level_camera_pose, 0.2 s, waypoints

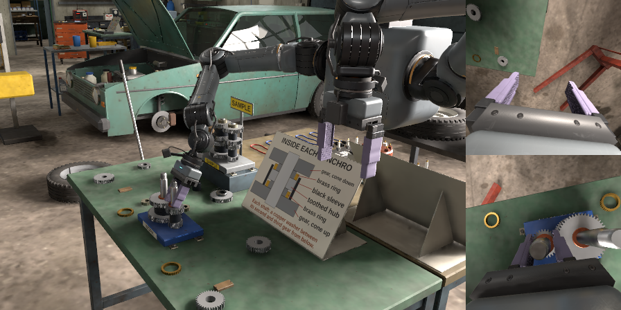R -179 617 1275, -42 87 -27, -55 0 84, 38. L 208 286 764, 0 100 0, 56 0 -83, 94. Base. Camera 732, 0 34 94, 100 -1 0
R455654569458587473445500584038 L552571441500600500556500417094 B500500500

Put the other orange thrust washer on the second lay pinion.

R455654569458586473446500584049 L552572441
